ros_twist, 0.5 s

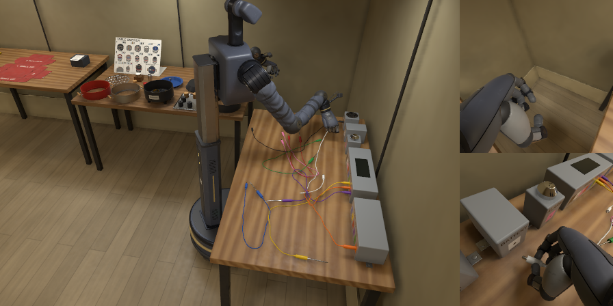R 595 -164 898, 36 11 -93, -10 -98 -16, 1, tips 18 34 106, 19 55 108, 7 45 63, -10 42 56, -22 42 51. L 441 350 1024, 14 -31 -94, -91 -42 0, 12, tips 17 -27 107, 17 -66 108, 6 -44 74, -10 -40 66, -21 -39 60. Base. Camera -518 -1590 2032, 25 76 -60, 95 -32 -1

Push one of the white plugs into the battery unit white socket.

right_twist: {linear: {x: -0.077, y: 0.049, z: -0.002}, angular: {x: 0.37, y: -0.10, z: -0.73}}
right_gripper: {position: 0.000}
right_thumb: {thumb_x: 0.000, thumb_y: 0.000, thumb_z: 0.000}
right_index: {index_x: 0.000, index_y: 0.000, index_z: 0.000}
right_middle: {middle_x: 0.000, middle_y: 0.000, middle_z: 0.000}
right_ring: {ring_x: 0.000, ring_y: 0.000, ring_z: 0.000}
right_little: {little_x: 0.000, little_y: 0.000, little_z: 0.000}
left_twist: {linear: {x: 0.000, y: 0.000, z: 0.000}, angular: {x: 0.00, y: 0.00, z: 0.00}}
left_gripper: {position: 0.012}
left_thumb: {thumb_x: 0.000, thumb_y: 0.000, thumb_z: 0.000}
left_index: {index_x: 0.000, index_y: 0.000, index_z: 0.000}
left_middle: {middle_x: 0.000, middle_y: 0.000, middle_z: 0.000}
left_ring: {ring_x: 0.000, ring_y: 0.000, ring_z: 0.000}
left_little: {little_x: 0.000, little_y: 0.000, little_z: 0.000}
cmd_vel: {linear: {x: 0.000, y: 0.000}, angular: {z: 0.000}}
